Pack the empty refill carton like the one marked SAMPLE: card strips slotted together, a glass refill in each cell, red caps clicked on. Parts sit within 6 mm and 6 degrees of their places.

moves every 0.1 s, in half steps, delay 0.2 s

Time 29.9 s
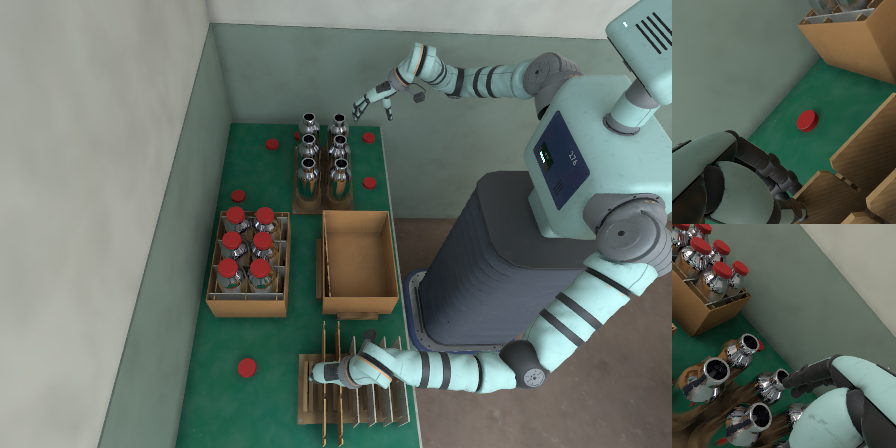C557 R537692472500600500400500496080t513490603i520589604m505590605e605690514 L507741304500600500600500503000t513466605i520455606m505454605e604692302

Lt501493498m500504498
hold
hold
hold
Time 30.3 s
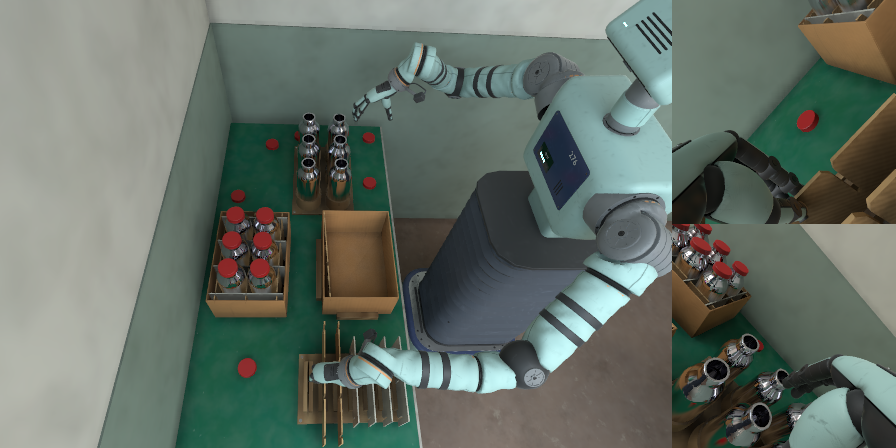C557 R537692472500600500400500496080t513490603i520589604m505590605e605690514 L507741304500600500600500503000t513467605i521455606m506455606e604692302

Li499503499
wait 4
L502476500
L502454500
L502434500
L502420500
L502406502
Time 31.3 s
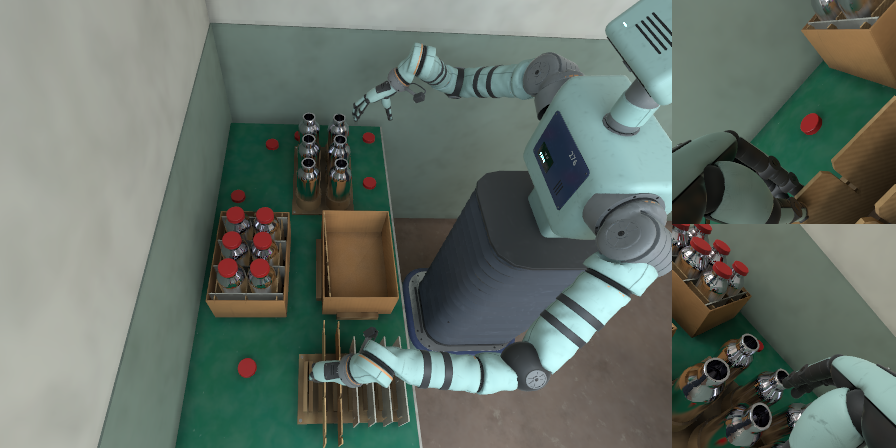C557 R537692472500600500400500496080t513490603i520589604m505590605e605690514 L507737304500600500600500503000t513467605i521455606m505455605e604691301

L504396502e487472487
L509400519500502500500
L518414539500504500500
L528448566500504500500
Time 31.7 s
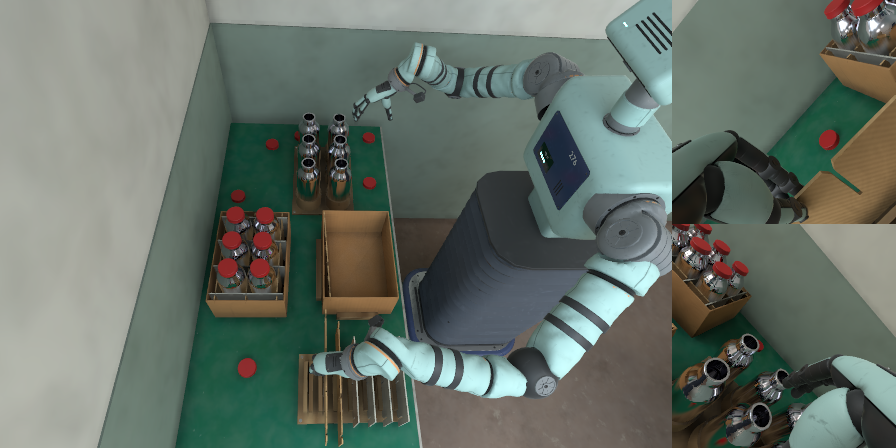C557 R537692472500600500400500496080t513490603i520589604m505590605e605690514 L507717304500600499600500503000t513467605i521455606m505455605e603685297

L537482590502506500500
L542496601502508498500
L542500601500508498500
L542500601500508498500
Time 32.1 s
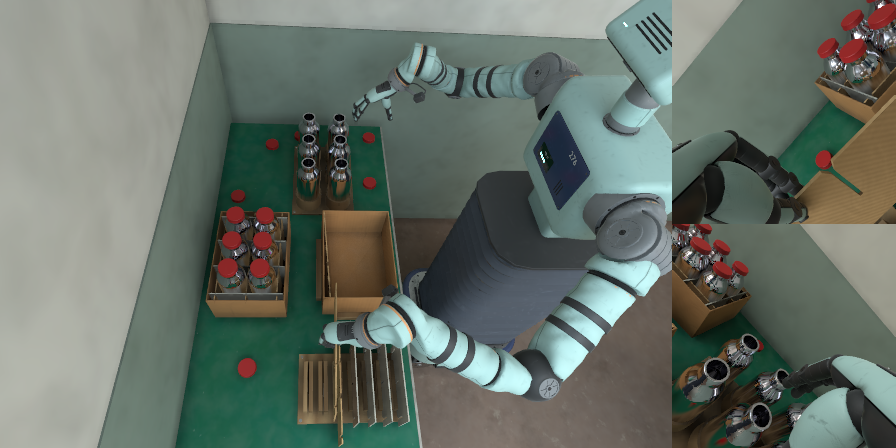C557 R537692472500600500400500496080t513490603i520589604m505590605e605690514 L513705318499600499600501500000t513467605i521455606m505455605e603685296

L542500601502506498500
L542500601502506500500
L542500601502508500500
L543500599500508498500
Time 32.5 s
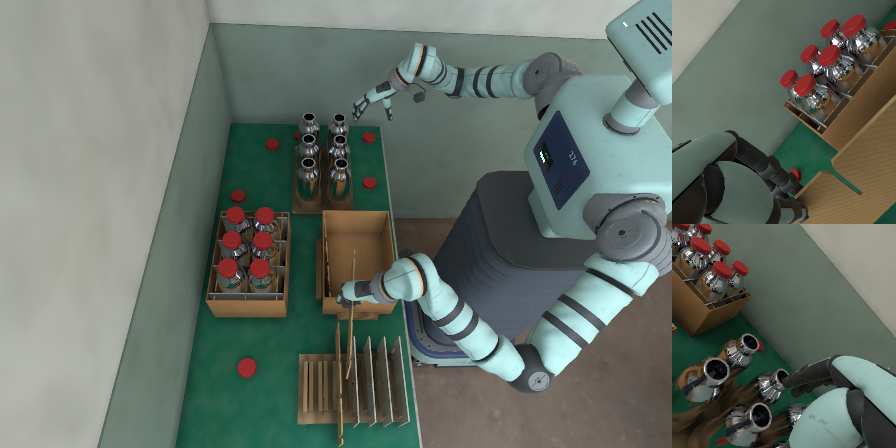C557 R537692472500600500400500496080t513490603i520589604m505590605e605690514 L522706340499600499600500495000t513467605i521455606m505455605e603689300

L543500599500508498500
L543498599502508500500e479522555
L543498599502508500500
L541500596500506498500
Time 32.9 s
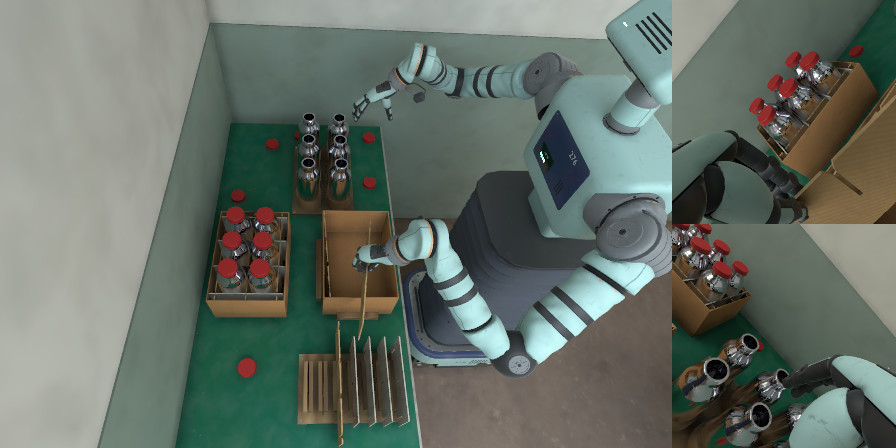C557 R537692472500600500400500496080t513490603i520589604m505590605e605690514 L531706362499600499599500489000t513467605i521455606m505455605e599693309

L539498590500506498500
L532498570500506500500
L523496547
L513496523502502500500
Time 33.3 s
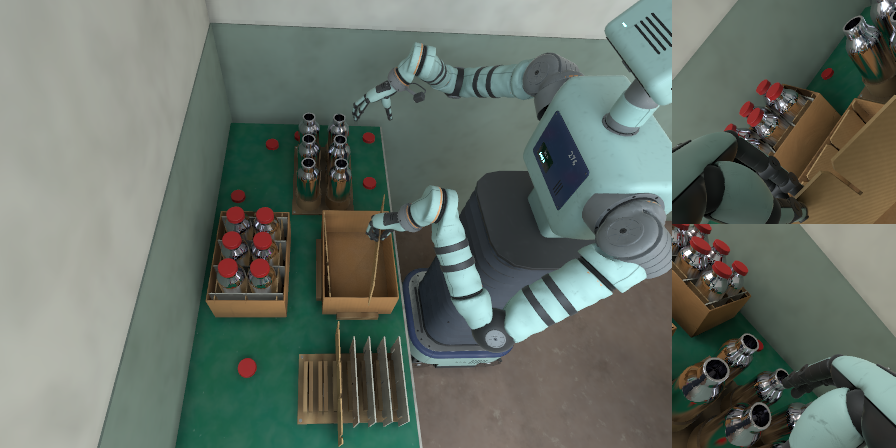C557 R537692472500600500400500496080t513490603i520589604m505590605e605690514 L540707384500600499599500484000t513467605i521455606m505455605e595697322

hold
hold
hold
hold
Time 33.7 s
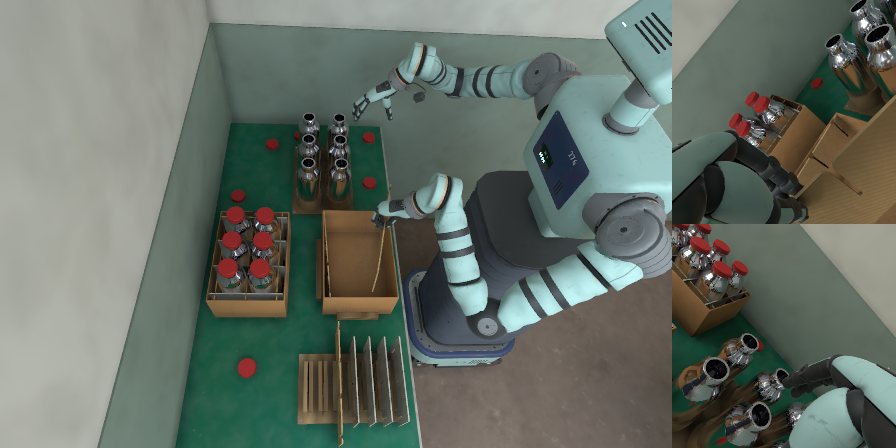C557 R537692472500600500400500496080t513490603i520589604m505590605e605690514 L543707390499600500598500482000t513467605i521455606m505455605e594698327

hold
L502498498
hold
L502498496
hold
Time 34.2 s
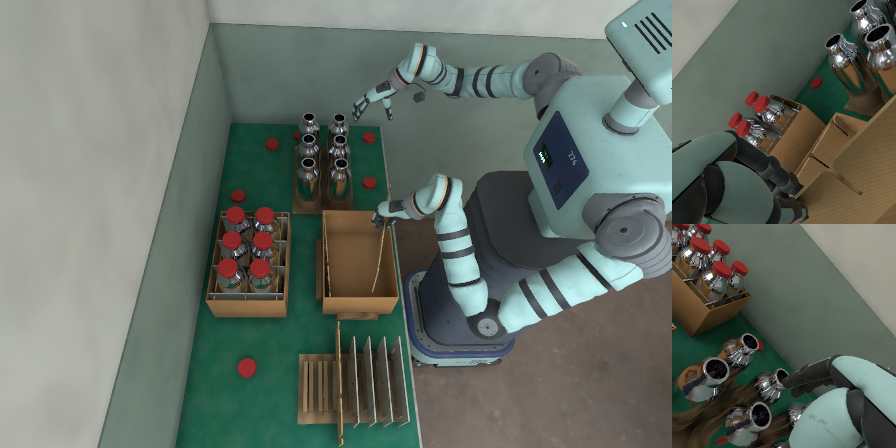C557 R537692472500600500400500496080t513490603i520589604m505590605e605690514 L543707390500600500598500482000t513467605i521455606m505455605e594698326

hold
hold
L502514500502500502500
L502534500504498506500
L504542498504496504500
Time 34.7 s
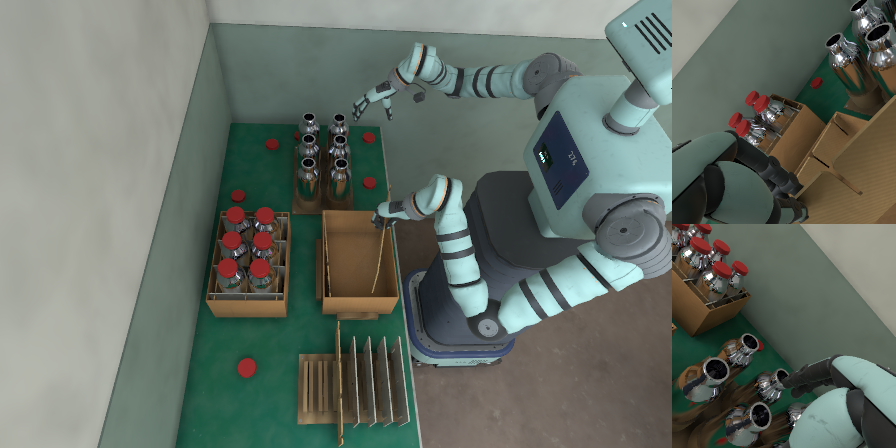C557 R537692472500600500400500496080t513490603i520589604m505590605e605690514 L543707390500600500598500482000t513467605i521455606m505455605e594698326

L508546496502494500500
L512552499500490496500
L516556501500486494500
L520556499500486492500
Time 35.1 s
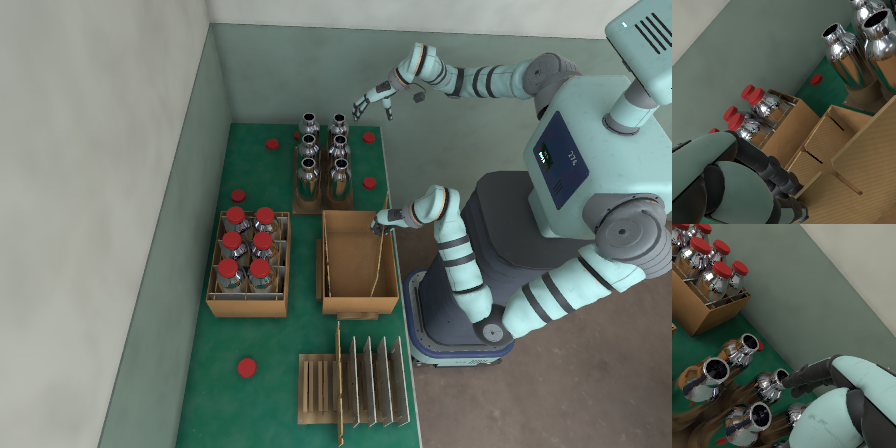C557 R537692472500600500400500496080t513490603i520589604m505590605e605690514 L543717390498600502599503485000t513467605i521455606m505455605e599702324

L520556499498486492500
L514556499498488494500
L510554499500492496500
L506544500e508502494
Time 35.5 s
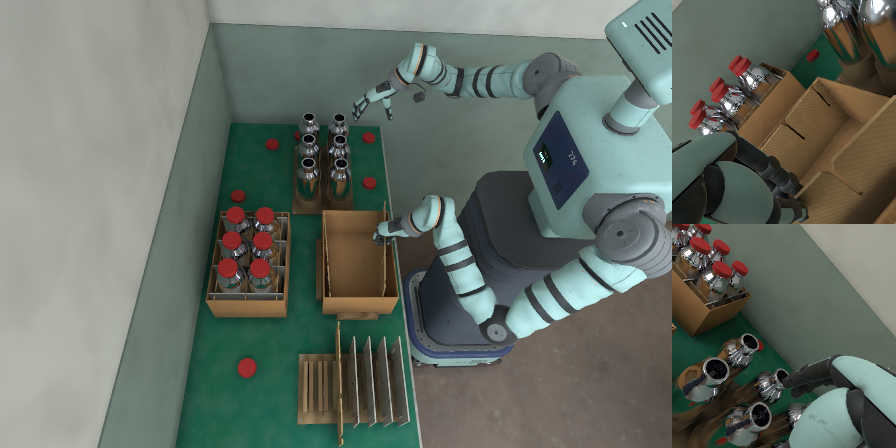C557 R537692472500600500400500496080t513490603i520589604m505590605e605690514 L547730390503600501600497496000t513467605i521455606m505455605e604707326

L504532500e502498494
L502516498e500498496
hold
hold
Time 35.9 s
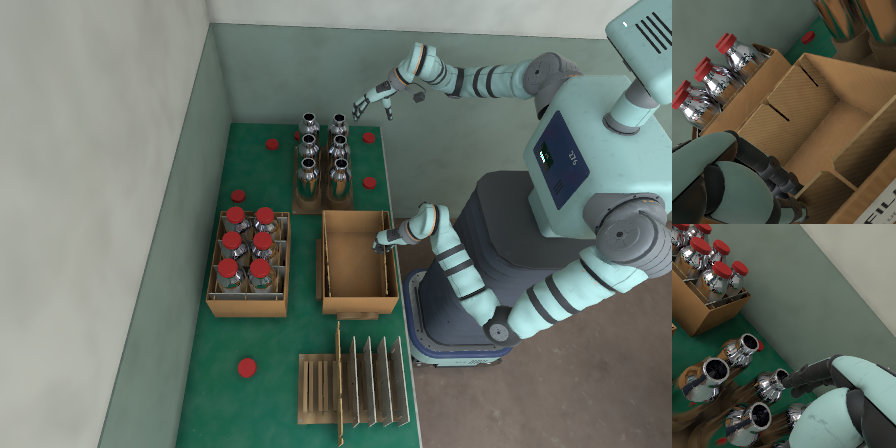C557 R537692472500600500400500496080t513490603i520589604m505590605e605690514 L548740390505600501600495500000t513467605i521455606m505455605e607708326

hold
L502500498500498500500
L500504496502498500500
L500504496
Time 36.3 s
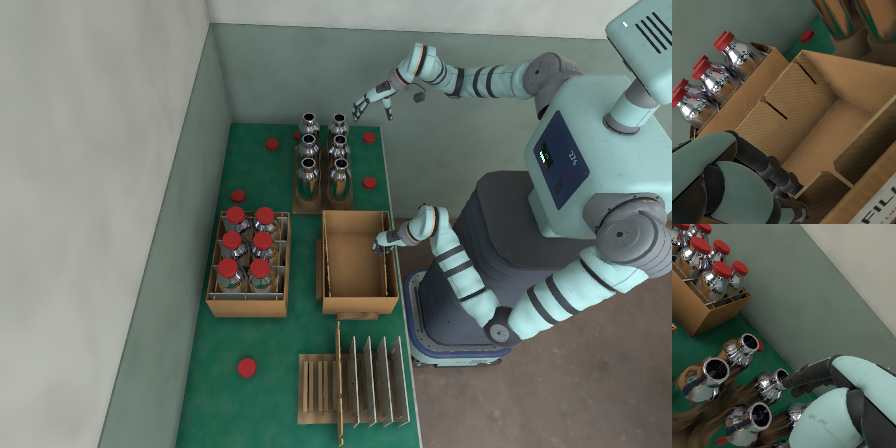C557 R537692472500600500400500496080t513490603i520589604m505590605e605690514 L548741390505600501600495499000t513467605i521455606m505455605e607708326

L502502498
hold
hold
Lt501496499i500502499m500502499
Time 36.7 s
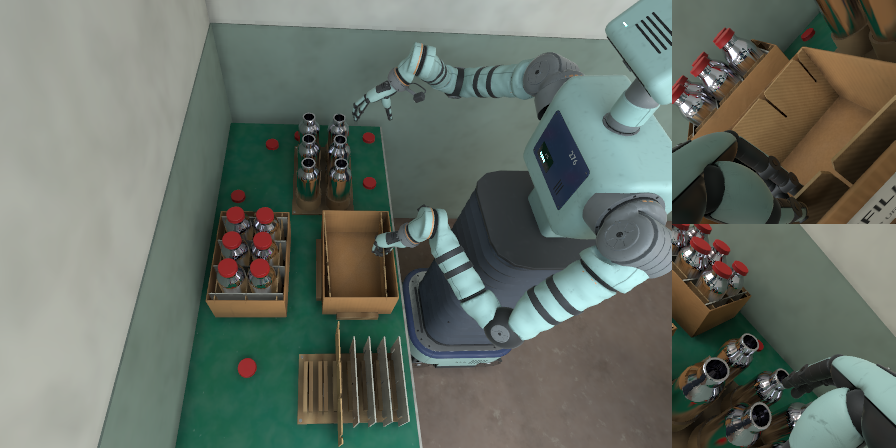C557 R537692472500600500400500496080t513490603i520589604m505590605e605690514 L548742390505600502600495500000t513467605i521455606m505455605e607708325

Lt501500500i500500501m500501500
Lt500501500i500499500m500499500
Lt500502500i499498500m500498500
Lt500502500i500498500m500497500
Lt500502500i501493501m500496500
Lt500507499i501489499m500493500
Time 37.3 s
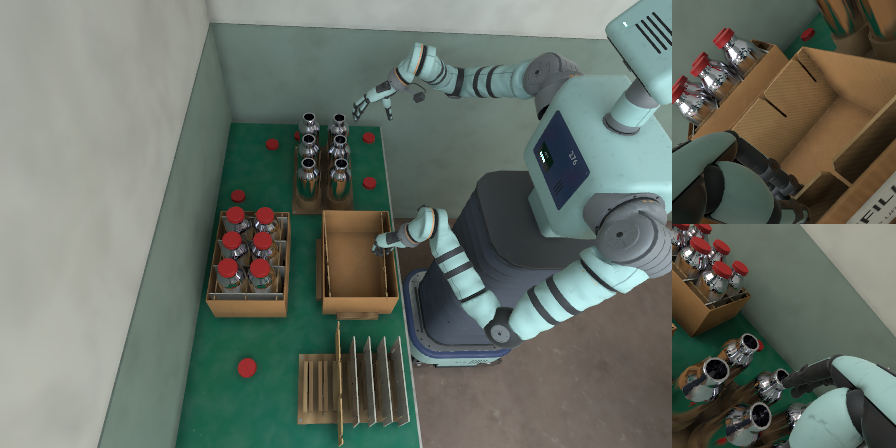C557 R537692472500600500400500496080t513490603i520589604m505590605e605690514 L548742390505600502600495500001t513469606i520455606m506454606e607708325

Lt500505499i500488500m500496500
Lt500503499i500493499
Li500499499
Li500503499
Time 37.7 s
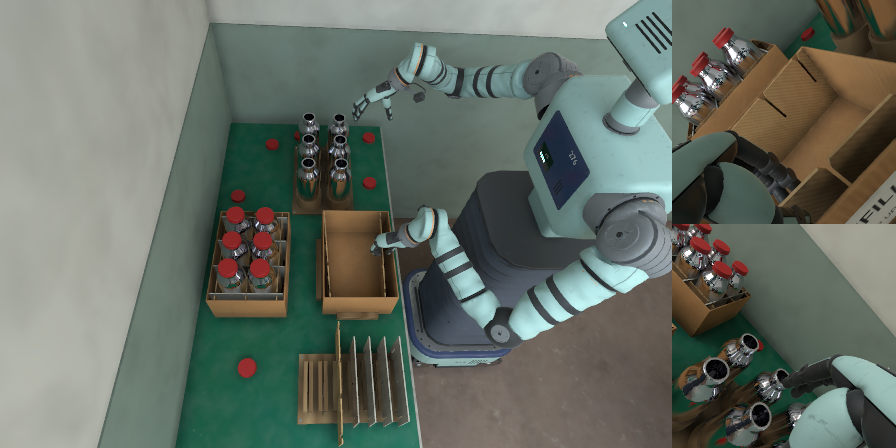C557 R537692472500600500400500496080t513490603i520589604m505590605e605690514 L548743390505600502600495500013t513474605i520448606m506448605e607708325

hold
hold
L498494498499500486500
L496490498498500470500
L496490500498500466500t500499500
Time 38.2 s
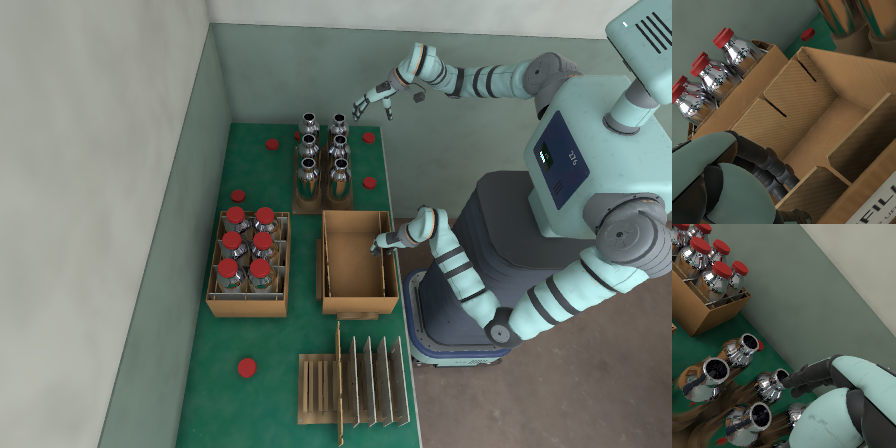C557 R537692472500600500400500496080t513490603i520589604m505590605e605690514 L548743390507600502600493500014t513474604i520448605m506448606e607708325

L496490502498502466500
L498490500498502466500
L502490498498500470500
L512492499499500482500
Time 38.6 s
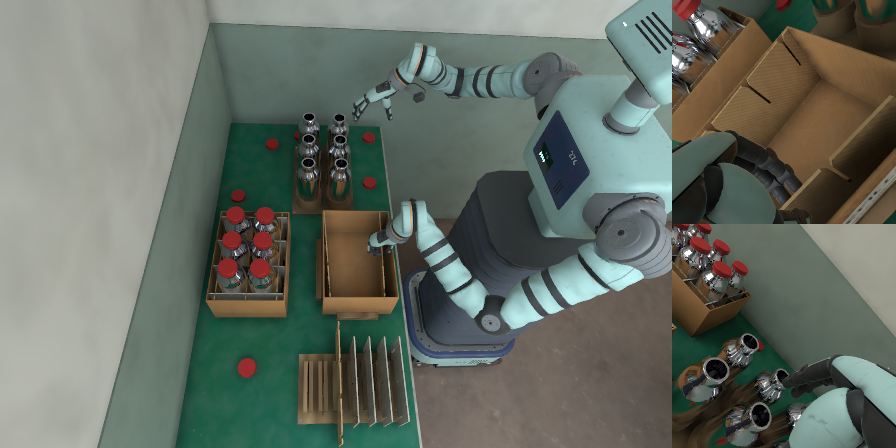C557 R537692472500600500400500496080t513490603i520589604m505590605e605690514 L547741390533594500594467500013t513473604i520448605m506448606e602706332

L522494499
L522496499
L516498499
L512498499
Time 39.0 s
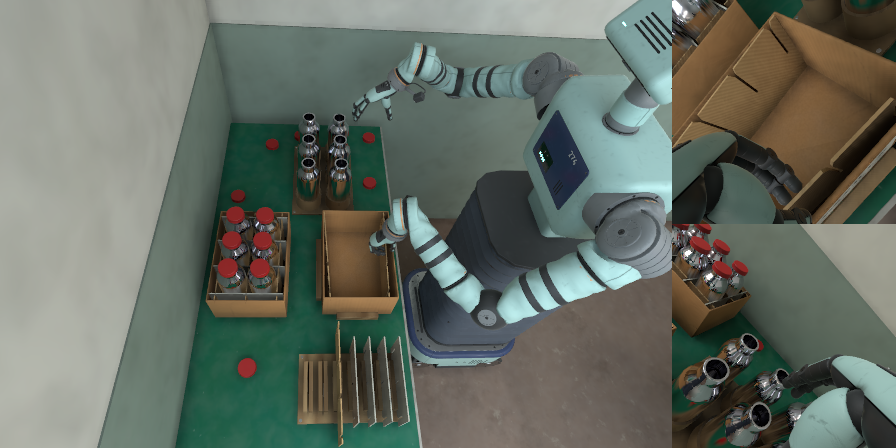C557 R537692472500600500400500496080t513490603i520589604m505590605e605690514 L550740390543590499590457500013t513473604i520448605m506448606e600705335

L508496498
hold
hold
L500496498
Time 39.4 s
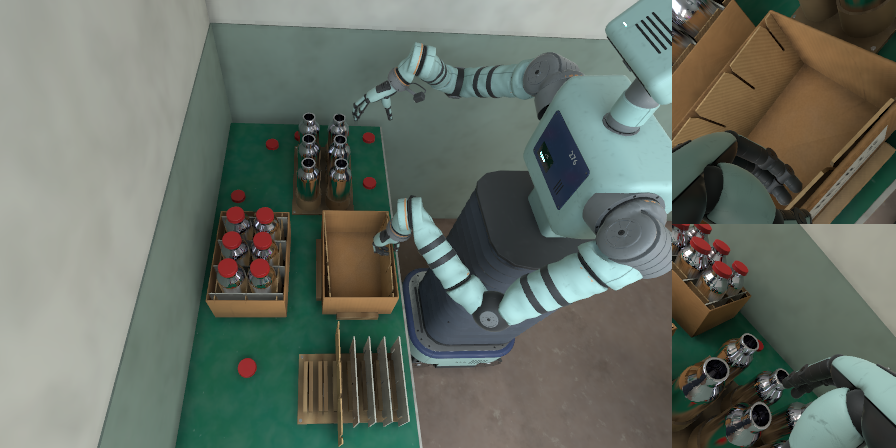C557 R537692472500600500400500496080t513490603i520589604m505590605e605690514 L552740390543590499590457500013t513473604i520448605m506448606e601706334

L498494498
hold
hold
hold
L498480500502500502500t500502500i500499500m500499500
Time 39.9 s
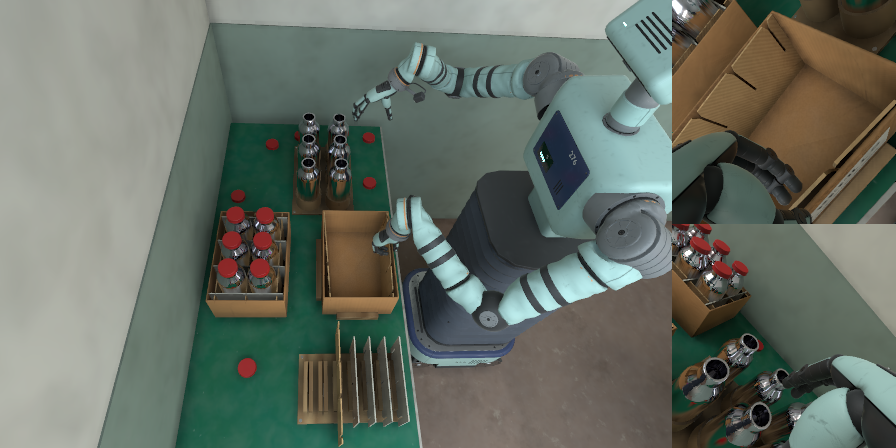C557 R537692472500600500400500496080t513490603i520589604m505590605e605690514 L552739390543590499590457500013t513473604i520448605m506448606e601706334

L494460498502500506500e486488493
L493452488501500514500
L489454473503500522500
L483470447507498518500
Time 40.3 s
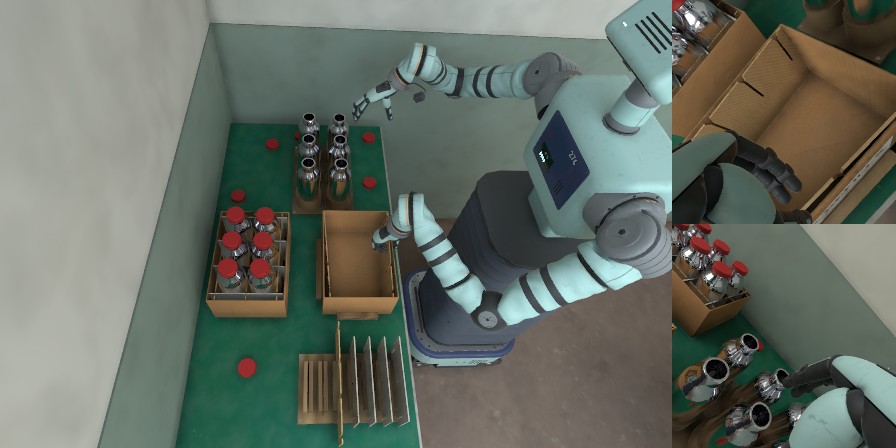C557 R537692472500600500400500496080t513490603i520589604m505590605e605690514 L550734390540592500592460500015t513475604i520447605m506447606e600705334

L474488420507498512500
L467496406507498510500
L465498404507498510500
L467500404507498510500
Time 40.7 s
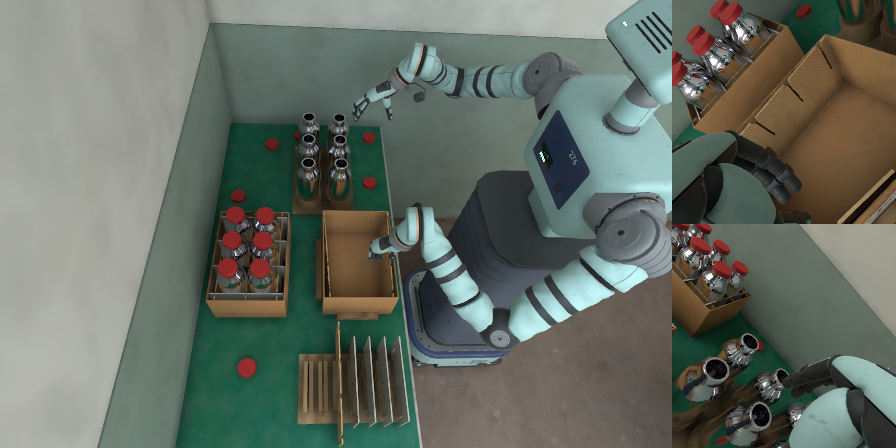C557 R537692472500600500400500496080t513490603i520589604m505590605e605690514 L545729377528596505596472499016t513475604i520447605m506447606e602704323

L467498406507498510500
L467498406507496510500
L467498404507496510500
L467498404507498512500
